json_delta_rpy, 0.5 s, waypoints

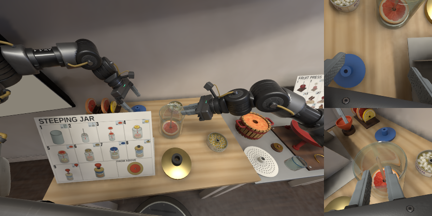R 503 -67 196, 28 78 -56, 94 -33 0, 24. L 562 193 173, 2 -46 -89, -99 9 -7, 110. Base. Head 5 45. Camera 131 7 578, 70 6 -71, 9 -100 0

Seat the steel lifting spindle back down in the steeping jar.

{"right": {"position": {"x": -4.8, "y": -15.0, "z": 5.9}, "rotation": {"roll": 0.0, "pitch": 0.1, "yaw": 0.2}}, "left": {"position": {"x": 20.2, "y": 144.1, "z": -24.4}, "rotation": {"roll": 28.5, "pitch": -13.2, "yaw": 10.3}}}
